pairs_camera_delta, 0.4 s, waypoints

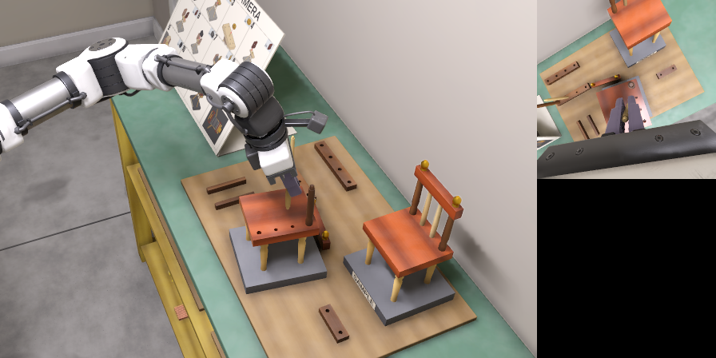R 42 11 1130, 34 64 69, 14 69 -71, 8. Base. Camera 1020, 2 -72 -70

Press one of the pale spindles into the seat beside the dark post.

position x=+9 y=+22 z=-2 rotation rx=-0.5 ry=+0.5 rz=+0.5 grip=-7
